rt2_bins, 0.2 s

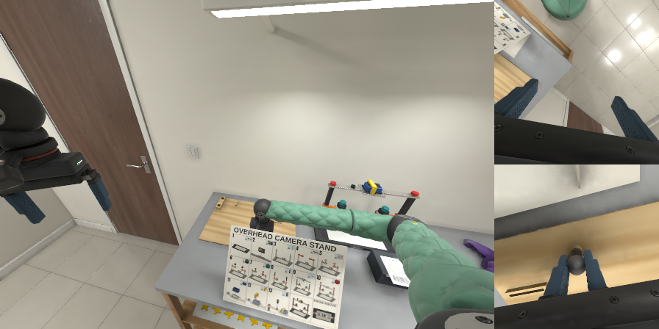R 641 -251 51, 0 0 -100, 50 87 0, 22. L 499 254 538, 0 0 -100, 0 100 0, 110. Base. Camera 149 -26 797, 83 -25 -50, -29 -96 0

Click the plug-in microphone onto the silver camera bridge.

0 127 126 147 128 128 128 255 128 128 128 128 128 128 0 128 128 128
